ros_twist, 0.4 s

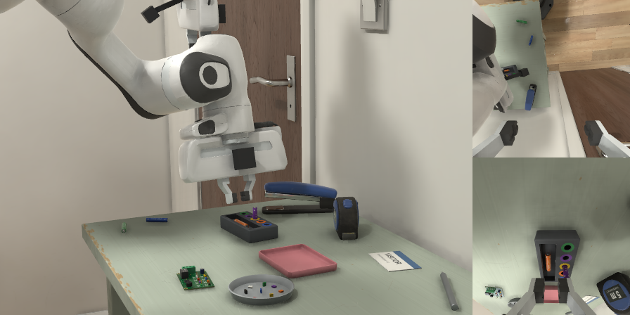R 637 4 868, 5 -24 -97, 98 20 0, 16. L 618 203 1120, 0 0 -100, 0 100 0, 80. Camera 275 -1311 1217, 26 94 -20, 96 -27 -3

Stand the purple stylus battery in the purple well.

right_twist: {linear: {x: 0.050, y: -0.027, z: 0.007}, angular: {x: 0.49, y: 0.09, z: 0.01}}
right_gripper: {position: 0.024}
left_twist: {linear: {x: 0.000, y: 0.000, z: 0.000}, angular: {x: 0.00, y: 0.00, z: 0.00}}
left_gripper: {position: 0.080}
